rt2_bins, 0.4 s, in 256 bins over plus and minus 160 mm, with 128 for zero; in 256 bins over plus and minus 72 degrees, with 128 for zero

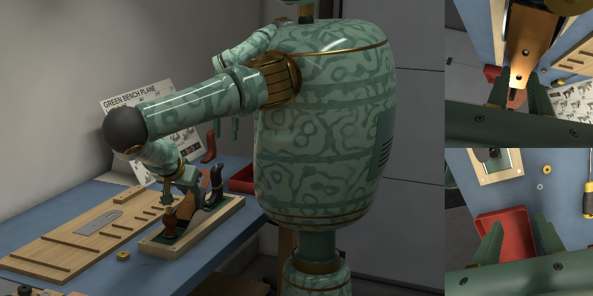R 379 -179 1072, 1 1 -100, 100 -1 1, 44. L 350 87 992, -1 -72 -69, 100 0 0, 23. Base. Camera -441 1504 1616, 42 -86 -30, -90 -44 0

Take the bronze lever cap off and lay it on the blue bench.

0 128 128 128 128 128 128 152 126 138 166 141 125 123 255 128 128 128
